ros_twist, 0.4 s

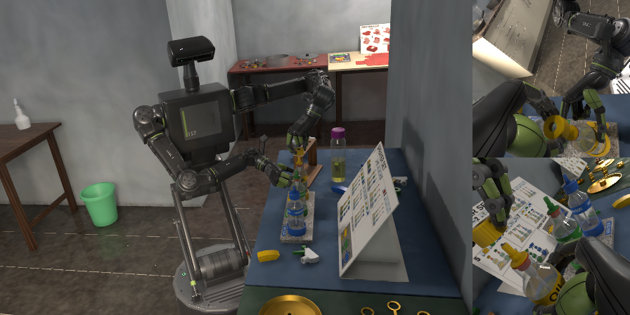R 381 294 911, 42 84 -34, 90 -45 1, 50, tips 15 12 125, 24 77 126, 6 78 126, -10 40 66, -22 40 60. L 383 302 1030, 0 0 -100, -5 100 0, 27, tips 16 -25 124, 23 -67 125, 7 -68 124, -10 -43 56, -22 -42 51. Base. Camera 1625 -309 1642, -88 25 -41, 33 94 -11

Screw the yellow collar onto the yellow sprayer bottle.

right_twist: {linear: {x: 0.000, y: 0.000, z: 0.000}, angular: {x: 0.00, y: 0.00, z: 0.00}}
right_gripper: {position: 0.032}
right_thumb: {thumb_x: 0.008, thumb_y: 0.074, thumb_z: -0.022}
right_index: {index_x: -0.006, index_y: -0.037, index_z: -0.007}
right_middle: {middle_x: 0.000, middle_y: -0.036, middle_z: -0.012}
right_ring: {ring_x: 0.000, ring_y: 0.000, ring_z: -0.007}
right_little: {little_x: 0.003, little_y: 0.000, little_z: -0.009}
left_twist: {linear: {x: 0.002, y: 0.002, z: -0.034}, angular: {x: 0.00, y: 0.00, z: 0.00}}
left_gripper: {position: 0.013}
left_thumb: {thumb_x: 0.000, thumb_y: 0.005, thumb_z: 0.003}
left_index: {index_x: 0.002, index_y: -0.004, index_z: 0.001}
left_middle: {middle_x: 0.000, middle_y: -0.004, middle_z: 0.002}
left_ring: {ring_x: 0.000, ring_y: 0.000, ring_z: 0.000}
left_little: {little_x: 0.000, little_y: 0.000, little_z: 0.000}
cmd_vel: {linear: {x: 0.000, y: 0.000}, angular: {z: 0.000}}
